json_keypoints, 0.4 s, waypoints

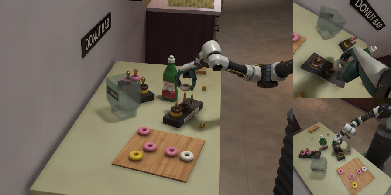R 455 -501 160, 1 -1 -100, 73 -68 2, 48, tips 15 15 124, 24 78 125, 6 78 125, -10 41 63, -21 39 57. Base. Camera 930 1124 935, -16 -88 -45, -99 17 1
{"arm": {"points": [453.3, -499.7, 279.5, 430.1, -478.0, 158.9, 479.6, -524.3, 160.2], "thumb": [15.0, 15.1, 124.3], "index": [23.9, 77.7, 125.5], "middle": [6.1, 78.0, 125.2], "ring": [-9.7, 40.6, 62.7], "little": [-21.0, 39.2, 57.0]}, "base": [0.0, 0.0, 0.000]}

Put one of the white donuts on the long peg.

{"arm": {"points": [453.9, -499.8, 271.2, 432.3, -479.8, 150.7, 478.5, -522.9, 151.8], "thumb": [14.5, 17.7, 124.3], "index": [23.8, 76.5, 125.4], "middle": [6.1, 76.6, 125.1], "ring": [-9.7, 40.6, 62.5], "little": [-20.8, 39.7, 56.5]}, "base": [0.0, -0.1, 0.000]}
